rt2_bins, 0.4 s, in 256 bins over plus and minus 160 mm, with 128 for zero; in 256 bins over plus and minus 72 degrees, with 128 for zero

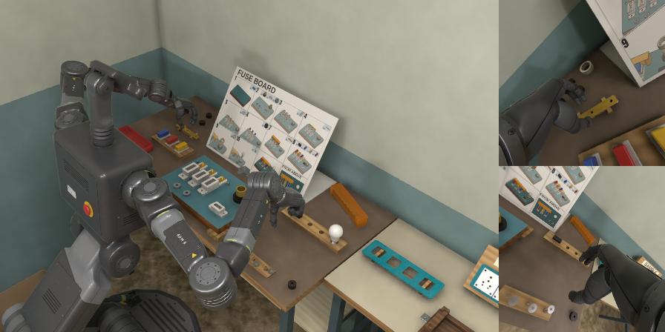R 357 -413 172, 1 0 -100, 100 0 1, 68, tips 15 5 124, 24 88 125, 6 88 125, -10 40 66, -21 39 60. L 551 330 49, 4 0 -100, -100 -1 -4, 33, tips 15 -23 125, 24 -71 125, 6 -70 126, -10 -40 66, -21 -39 60. Base. Camera -507 -1193 1272, 53 58 -62, 74 -67 1

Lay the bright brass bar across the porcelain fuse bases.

0 128 128 128 128 128 128 75 128 128 128 128 128 128 128 128 128 128 128 128 128 128 128 127 126 123 128 128 128 168 128 128 128 128 128 128 128 128 128 128 128 128 128 128 128 128 128 128
